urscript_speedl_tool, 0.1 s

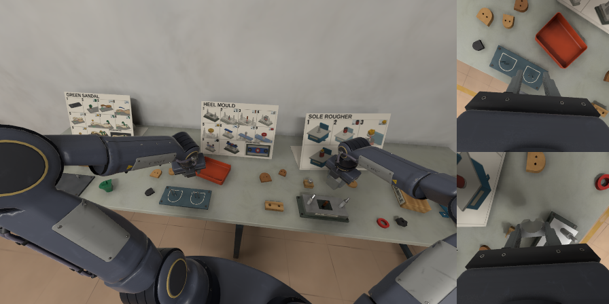R 469 600 422, 22 97 11, 46 0 -89, 45. L -149 532 413, -10 94 32, 96 1 28, 42. Base. Camera 710, 0 71 71, 100 0 0

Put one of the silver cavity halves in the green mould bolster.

speedl(in_tool([-0.099, 0.050, -0.071, -0.16, 0.02, 0.67]), a=5) # right
rq_move(174) # right
speedl(in_tool([0.000, 0.000, 0.000, 0.00, 0.00, 0.00]), a=5) # left
rq_move(158) # left
set_base([0.000, 0.000, 0.00])
